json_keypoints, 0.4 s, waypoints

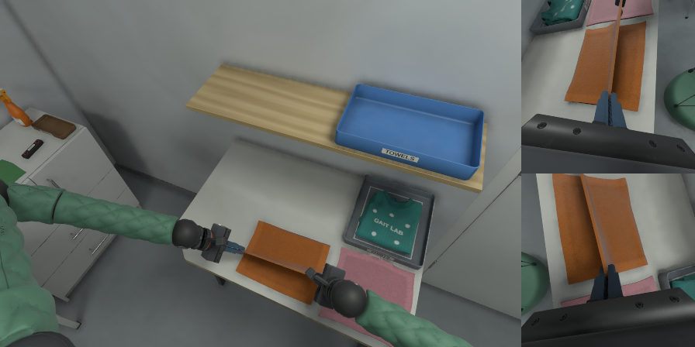R 564 -45 81, 38 46 -80, 90 0 43, 3. L 546 217 89, 34 -62 -71, -90 0 -44, 3. Base. Camera 210 -90 1072, 53 31 -79, 42 -90 -7
{"right": {"points": [517.9, -100.6, 176.7, 553.3, -45.1, 75.7, 574.0, -45.1, 85.6]}, "left": {"points": [505.2, 291.4, 174.0, 536.1, 217.4, 84.0, 556.4, 217.4, 93.9]}, "base": [0.0, 0.0, 0.000]}

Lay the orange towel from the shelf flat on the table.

{"right": {"points": [485.3, -101.2, 144.2, 527.2, -45.1, 46.2, 544.8, -45.2, 55.8]}, "left": {"points": [473.3, 291.3, 137.8, 509.5, 217.0, 50.3, 527.1, 216.9, 59.9]}}
